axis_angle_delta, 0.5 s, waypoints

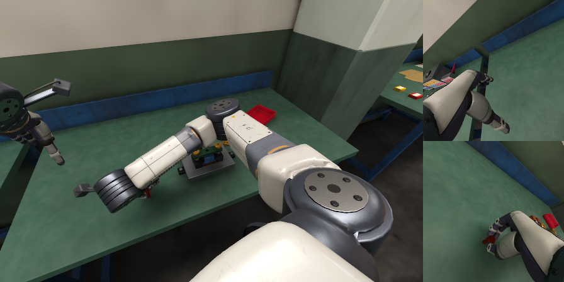R 486 -132 49, 2 -3 -100, 72 -69 4, 12, tips 15 33 124, 24 59 125, 6 60 124, -10 42 56, -22 42 51. L 625 -2 253, 0 0 -100, -100 0 0, 96, tips 15 12 123, 21 -106 124, 4 -106 125, -13 -107 122, -28 -104 102. Base. Head -46 43. Camera 108 -59 577, 51 -53 -68, -72 -69 0

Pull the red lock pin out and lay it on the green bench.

right position: -0.1 -0.1 -0.5; rotation: 0.84 -0.16 0.51 0.2; gripper: 0.0; thumb: 0.2 1.2 -0.4; index: -0.1 -0.6 -0.2; middle: 0.0 -0.5 -0.2; ring: -0.1 0.0 0.1; little: 0.1 -0.1 0.1
left position: 0.0 0.0 0.0
base: 0.0 0.0 0.0
head: 0.0 -0.1
